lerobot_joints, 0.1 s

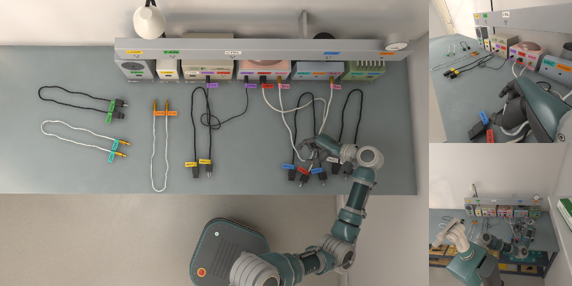R joints -51 19 93 78 103 -92 -31, -21 -578 942, 40 48 -78, 78 -63 1, 24, tips 15 20 124, 15 74 126, 6 43 74, -10 40 66, -21 39 59. Torso joints 759. Base. Camera 241 -341 2125, 5 -13 -99, -93 -38 0
{"j1.pos": -51.5, "j2.pos": 18.6, "j3.pos": 93.0, "j4.pos": 77.8, "j5.pos": 102.7, "j6.pos": -91.8, "j7.pos": -30.9, "grip.pos": 25, "thumb_x.pos": 14.9, "thumb_y.pos": 19.7, "thumb_z.pos": 124.2, "index_x.pos": 15.2, "index_y.pos": 74.4, "index_z.pos": 125.6, "middle_x.pos": 5.8, "middle_y.pos": 43.3, "middle_z.pos": 74.2, "ring_x.pos": -9.5, "ring_y.pos": 40.0, "ring_z.pos": 65.8, "little_x.pos": -21.1, "little_y.pos": 38.7, "little_z.pos": 59.5, "t1.pos": 759.0, "forward.pos": 0.0, "left.pos": 0.0, "turn_left.pos": 0.0}

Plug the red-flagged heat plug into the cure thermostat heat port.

{"j1.pos": -53.4, "j2.pos": 23.0, "j3.pos": 91.9, "j4.pos": 68.2, "j5.pos": 104.2, "j6.pos": -99.6, "j7.pos": -41.6, "grip.pos": 25, "thumb_x.pos": 14.9, "thumb_y.pos": 19.7, "thumb_z.pos": 124.2, "index_x.pos": 15.5, "index_y.pos": 74.2, "index_z.pos": 125.6, "middle_x.pos": 5.7, "middle_y.pos": 43.5, "middle_z.pos": 74.5, "ring_x.pos": -9.6, "ring_y.pos": 40.0, "ring_z.pos": 65.8, "little_x.pos": -20.8, "little_y.pos": 38.6, "little_z.pos": 59.5, "t1.pos": 759.6, "forward.pos": 0.0, "left.pos": -0.1, "turn_left.pos": 0.0}
